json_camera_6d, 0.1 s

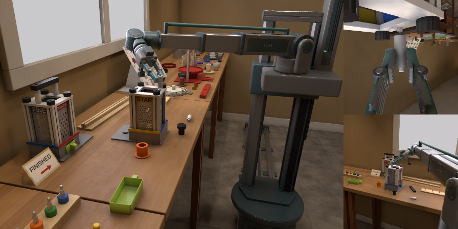R -49 -136 1045, 46 74 -49, 84 -19 50, 16. Base. Camera 508, 2 -93 -37
{"arm": {"position": [-0.049, -0.136, 1.045], "rotation": [-0.278, 0.644, 0.713, 0.844, -0.191, 0.501], "gripper": 0.016}, "base": [0.000, 0.000, 0.000]}

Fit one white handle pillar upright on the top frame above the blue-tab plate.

{"arm": {"position": [-0.049, -0.130, 1.049], "rotation": [-0.278, 0.645, 0.712, 0.844, -0.190, 0.502], "gripper": 0.009}, "base": [0.000, 0.000, 0.000]}
